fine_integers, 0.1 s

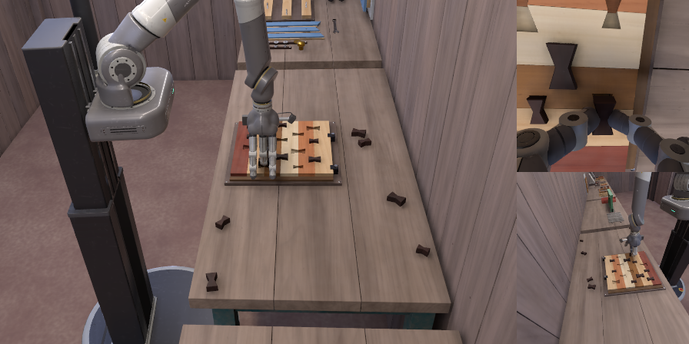R 425 118 66, 0 -7 -100, -8 -99 7, 7, tips 0 -15 176, 30 103 173, 0 15 178, -30 96 176. Base. Camera 419 -1309 1077, -1 80 -60, 100 -2 -4
42482,11811,6600,30653,-1224,-29,718,0,-1531,17586,3035,10295,17344,0,1517,17778,-3034,9576,17622,0,0,0

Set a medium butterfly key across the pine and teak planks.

42490,11823,6088,30649,-1223,-18,0,0,-755,17245,3034,10792,17003,0,265,17241,-3034,9543,17637,-6,1,-1
